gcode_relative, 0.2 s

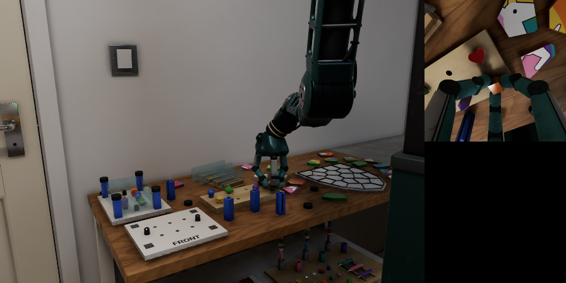R 392 -190 38, 0 0 -100, -94 -35 0, 16, tips 0 -17 152, 14 8 152, -14 8 152. Base. Camera -234 516 381, 77 -60 -22, -62 -78 -3

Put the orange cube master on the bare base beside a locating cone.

G91 G1 X0.1 Y-0.3 Z4.3 A0.0 B0.0 C0.0 S1.0
